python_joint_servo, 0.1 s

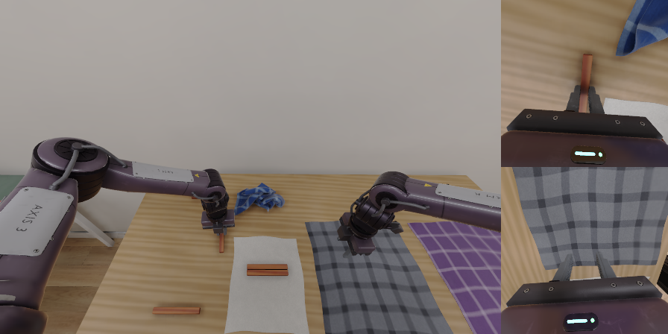R joints 97 67 -123 115 -65 -8 45, 384 -307 917, 0 0 -100, -100 0 0, 44. L joints 88 19 -127 86 -52 1 -18, 472 111 840, 0 0 -100, 8 -100 0, 15. Torso joints 820. Base. Head 0 45. Camera 138 -2 1533, 70 0 -71, 0 -100 0
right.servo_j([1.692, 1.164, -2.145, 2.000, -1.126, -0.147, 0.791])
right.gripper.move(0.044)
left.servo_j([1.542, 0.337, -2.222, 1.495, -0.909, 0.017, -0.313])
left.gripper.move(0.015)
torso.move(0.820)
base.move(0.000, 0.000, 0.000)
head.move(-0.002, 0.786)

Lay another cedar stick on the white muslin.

left.servo_j([1.568, 0.348, -2.206, 1.527, -0.936, 0.021, -0.291])
left.gripper.move(0.011)
head.move(-0.001, 0.786)
